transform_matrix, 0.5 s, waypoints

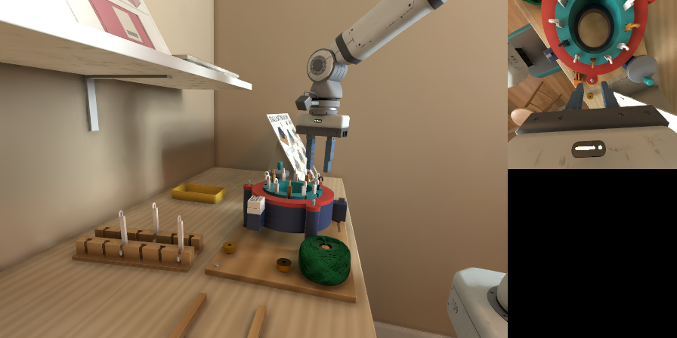R 448 -166 931, 0 0 -100, 96 -27 0, 33. Base. Camera 362 482 1060, 36 -91 -22, -93 -37 3
matrix: 0.271 0.963 0.002 0.448 0.963 -0.271 0.002 -0.166 0.002 0.002 -1.000 0.931; gripper: 0.033
base: 0.000 0.000 0.000

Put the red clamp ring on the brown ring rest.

matrix: 0.271 0.963 0.003 0.448 0.963 -0.271 0.001 -0.165 0.002 0.002 -1.000 0.895
